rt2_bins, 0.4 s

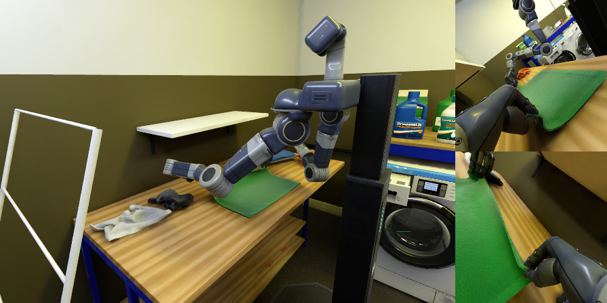R 482 -264 864, 16 12 -98, 83 53 20, 1, tips 12 36 125, 21 52 126, 4 52 128, -13 47 121, -28 49 109. L 483 162 868, -14 -41 -90, 31 85 -43, 0, tips 16 -37 125, 22 -53 126, 4 -52 126, -13 -50 123, -28 -49 110. Base. Camera -264 912 1354, 64 -72 -28, -75 -66 -3

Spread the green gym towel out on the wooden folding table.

0 147 128 114 112 151 126 255 128 128 128 128 128 128 128 128 128 128 128 128 128 128 128 144 127 118 143 124 145 255 128 128 128 128 128 128 128 128 128 128 128 128 128 128 128 128 128 128
